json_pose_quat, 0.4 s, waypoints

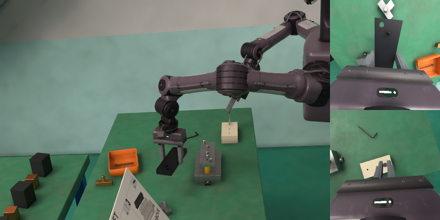R 489 -216 121, 47 1 -88, 3 -100 0, 12. L 568 301 140, 0 0 -100, 100 0 0, 56. Base. Camera -62 1782 1053, 36 -84 -41, -93 -35 -9
{"right": {"position": [0.489, -0.216, 0.121], "rotation": [0.003, -0.970, -0.015, -0.241], "gripper": 0.012}, "left": {"position": [0.568, 0.301, 0.140], "rotation": [0.001, 0.709, 0.705, 0.001], "gripper": 0.056}, "base": [0.000, 0.000, 0.000]}

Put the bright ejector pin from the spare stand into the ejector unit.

{"right": {"position": [0.488, -0.217, 0.174], "rotation": [0.003, -0.971, -0.015, -0.240], "gripper": 0.000}, "left": {"position": [0.568, 0.300, 0.145], "gripper": 0.046}}
